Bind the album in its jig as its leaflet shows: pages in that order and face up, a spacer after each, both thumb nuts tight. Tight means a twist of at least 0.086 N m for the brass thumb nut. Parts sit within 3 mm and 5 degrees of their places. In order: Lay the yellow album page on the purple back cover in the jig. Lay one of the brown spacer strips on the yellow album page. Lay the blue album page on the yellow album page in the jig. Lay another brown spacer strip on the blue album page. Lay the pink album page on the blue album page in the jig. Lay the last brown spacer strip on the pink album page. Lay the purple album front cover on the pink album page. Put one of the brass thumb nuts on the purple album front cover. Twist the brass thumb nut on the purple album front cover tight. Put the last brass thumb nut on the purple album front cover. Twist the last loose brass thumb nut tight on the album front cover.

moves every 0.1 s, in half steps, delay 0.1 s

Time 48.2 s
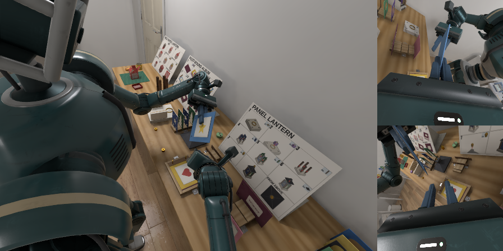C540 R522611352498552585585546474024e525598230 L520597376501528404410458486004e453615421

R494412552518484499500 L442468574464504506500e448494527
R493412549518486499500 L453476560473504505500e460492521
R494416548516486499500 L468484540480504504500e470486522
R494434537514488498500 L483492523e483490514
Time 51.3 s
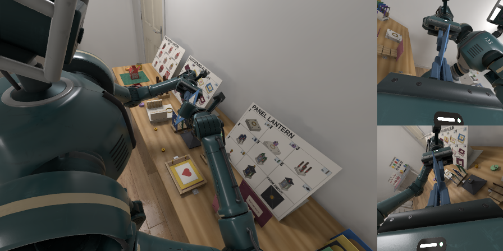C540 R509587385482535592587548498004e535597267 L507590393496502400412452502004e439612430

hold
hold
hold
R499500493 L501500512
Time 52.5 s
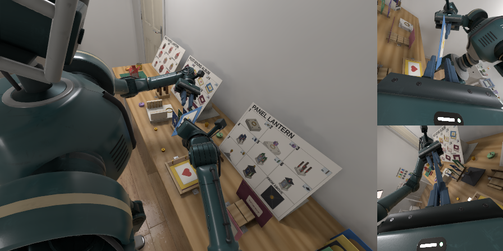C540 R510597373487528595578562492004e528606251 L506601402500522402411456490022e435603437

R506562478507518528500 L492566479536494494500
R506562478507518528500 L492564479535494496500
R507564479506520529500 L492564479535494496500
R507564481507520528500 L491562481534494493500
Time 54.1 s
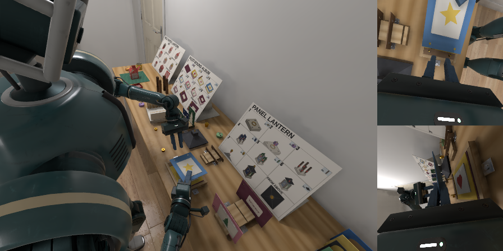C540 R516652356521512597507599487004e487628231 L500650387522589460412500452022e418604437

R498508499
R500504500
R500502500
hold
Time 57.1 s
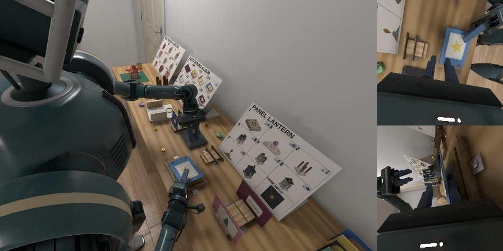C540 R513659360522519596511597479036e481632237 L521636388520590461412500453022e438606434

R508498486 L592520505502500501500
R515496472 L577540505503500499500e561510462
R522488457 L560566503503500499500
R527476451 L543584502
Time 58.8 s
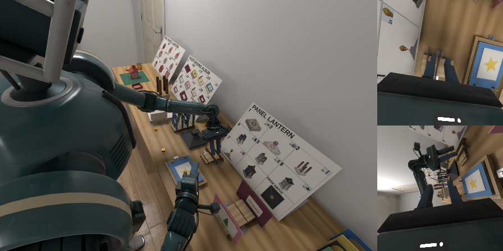C540 R520630348524519595511597478036e479627226 L547659388520591463412500453022e461611419

L509540484503500499500
L503518493
hold
hold
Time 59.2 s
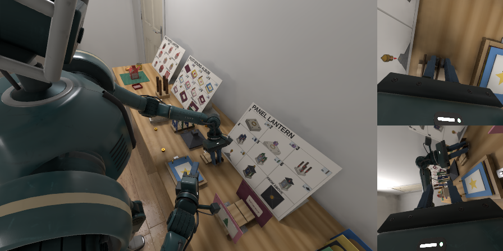C540 R520630348524519595511597478036e479627226 L549669384520591464412501453022e463614415

L500500500500500500478
hold
hold
hold
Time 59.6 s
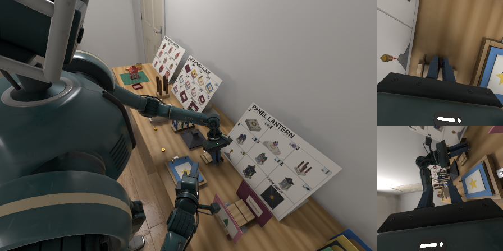C540 R520630348524519595511597478036e479627226 L549669384520591464412501453008e463614415

hold
hold
R499500502e512496497
Re531488490
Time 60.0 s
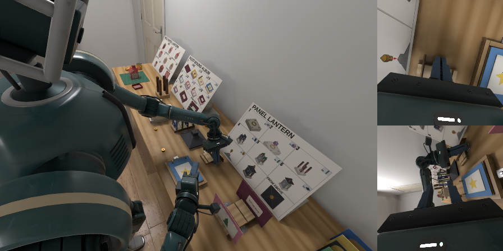C540 R520630348524519595511597478036e479627226 L549669384520591464412501453003e463614415

Re542480486
Re542478486
Re538480489
Re535482492
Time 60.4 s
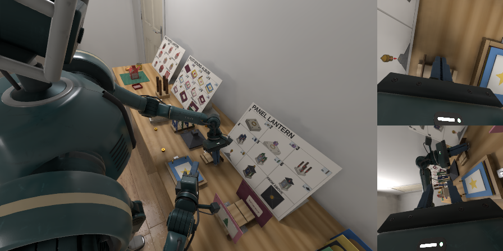C540 R520630348524519595511597478036e486623223 L549669384520591464412501453003e463614415

Re534482493
R500498500e531482494
Re531482494
R501498503500502500505e524488500 L500496500
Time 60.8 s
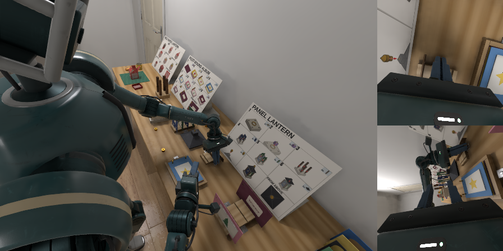C540 R520630348523519595511597478036e493620221 L549669384520591464412501453003e463614415

R498498508497504501500 L500490500
R492498516496506500500 L500482500
R488498525494508499497 L500478500
R488498532492510498500 L502468501
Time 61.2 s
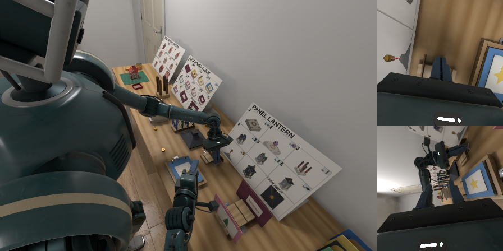C540 R519630350526521594511596476041e496620223 L549667384520591464412501453003e463613415

R487498534492512498500 L502458501
R488498532491512500500 L500442500
R488498532491512500500 L500420500497500501500e505484513
R488498532490510498500 L497414501495496502500
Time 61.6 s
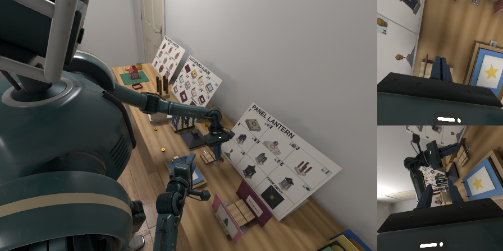C540 R516629357533526591509595469038e492627233 L549658384520591464412501452003e464611418

R486498531490510498500 L489428499492490503500
R488498532492512498500 L480450500489484506500
R486498531491512500500 L474470499483476508500
R486498531491512500500 L471482500481472509500
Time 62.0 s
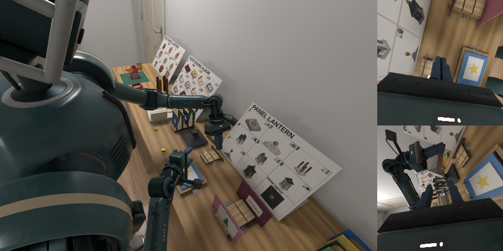C540 R513629364541532585507592462038e488633245 L547642384521589460416496446003e463608421

R486498531492510498500 L469486501481472509500
R486498531492510498500 L469484501479472508500
R488496530492512498500e498504556 L471484500479472508500
R486498531491512500500e514498557 L471484500480472511500
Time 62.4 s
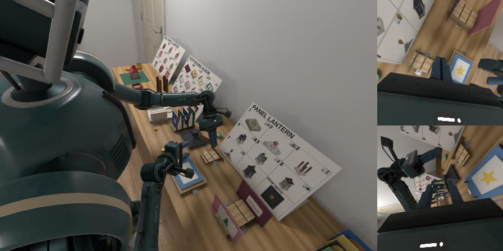C540 R510629371548537580505590456038e483637258 L540638384525584452430482431003e454611424

R488498532491510500500e518496557 L471486502480472511500
R486498531492510498500e509496557 L471486502479472508500
R486498531490510498500e502496558 L469484501479472508500
R487498527492510498500e504494553 L471484502481472509500
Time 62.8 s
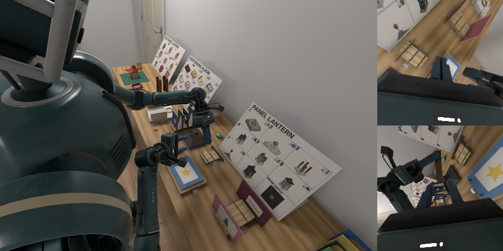C540 R507628378555542573501586449038e485637270 L533635384530578445447465422003e445613426

R491498520494508499500e508492539 L471484502481472509500
R494498513e508494526 L473486501481476507500e459510499
R497498507e503496512 L480490500486482507500
Re499500506 L489494499491488505500
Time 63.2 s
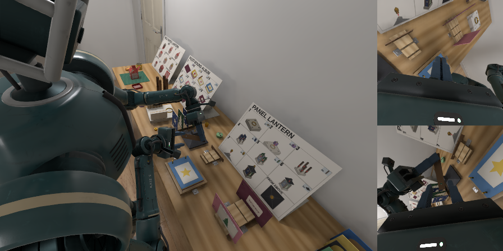C540 R505628383559545567499584445038e486635279 L527631385537571441466451420003e435615427

L496498500
R500502500500502500500 L497500501498498499500
hold
hold
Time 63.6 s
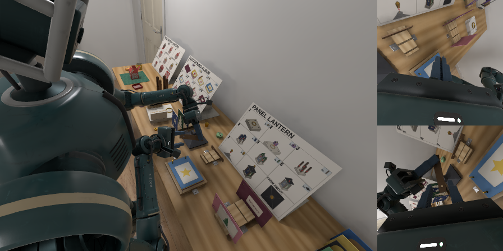C540 R505628383559545567499584445038e486635280 L525631385540569440472447420003e432616427

hold
R517512516
R533526533498498499500
R536526536
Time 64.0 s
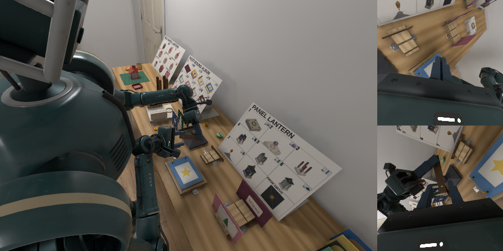C540 R506629384560545567498584445038e486635280 L525630385540569440472447420003e432616427

R528520530
R512510517
R505504504
hold
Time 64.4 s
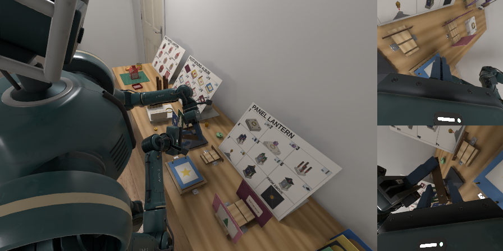C540 R512633391559545567499583445038e489633283 L525631385540569440472447420003e432616427

R500500500500500500462
hold
hold
hold
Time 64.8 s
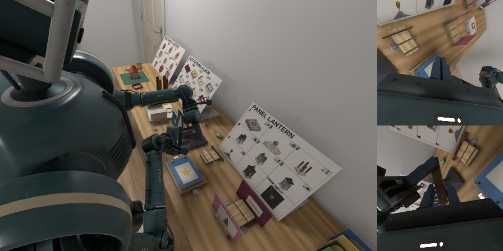C540 R512633391559545567499583445025e489633283 L525631385540569440472447420003e432616427

hold
hold
L500498500
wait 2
L500498500500500500520
hold
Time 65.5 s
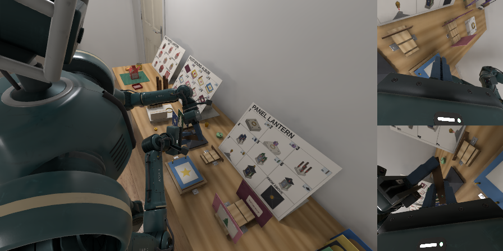C540 R512633391559545567499583445021e489633283 L525631385540569440472447420003e432616427

hold
hold
hold
hold
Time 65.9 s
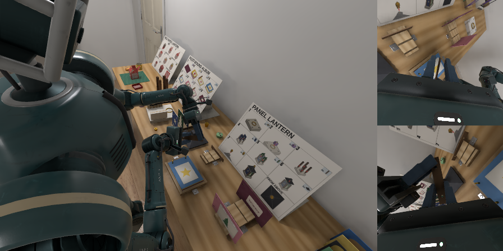C540 R512634391559545567499583445021e489633283 L525630385540569440472447420023e432616427

R502504496 L493490510
R505512489498498499500 L483470527
R507520485494496499500 L476456537
R505524485488494501500 L475452541
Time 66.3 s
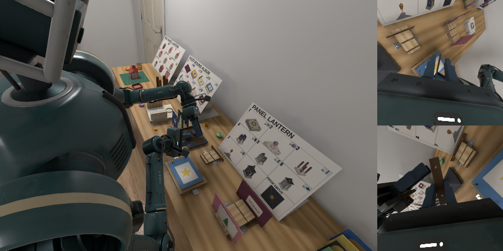C540 R513635389559546567500583444021e489634282 L523626389540569440472447420023e431614429

R502526486480490500500 L480464530
R496524489474484499500 L489482515
R492520494471482502500
R491518496469482501500
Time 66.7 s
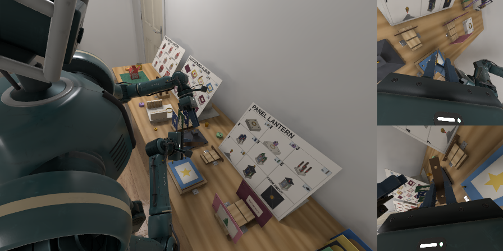C540 R513640386553556564505573432021e493633280 L519620394540569440472447420023e427610433

R491518496469482501500
R490518493469482501500
R490518493471482502500
R492518494471484500500
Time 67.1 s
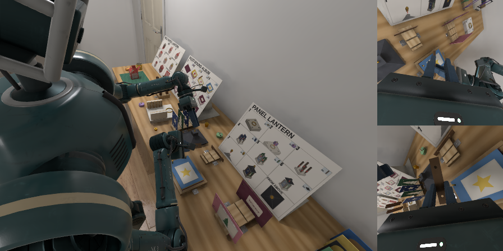C540 R511644385544570556515555418021e498630284 L519620394540569440472447420023e427610433

R492518494470484499500
R493516492469482501500
R491516491469482501500
R491516491471482502500
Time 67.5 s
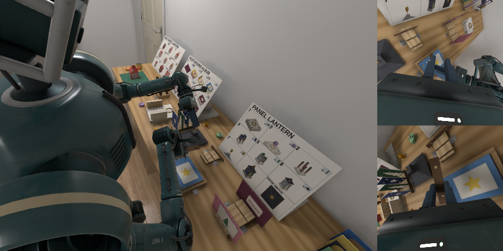C540 R509648384538582543526536410021e501627289 L519620394540569440472447420023e427610433

R493516492471482500500
R493516492470484499500
R493518492470484499500
R493520492471484500500
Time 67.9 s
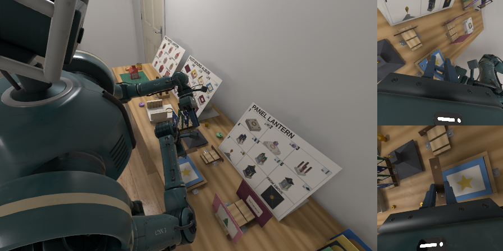C540 R507652382533590528538515409021e503623295 L519620394540569440472447420023e427610433

R494526493477486503500
R496534494482490501500
R497534497489494499500
R498528499
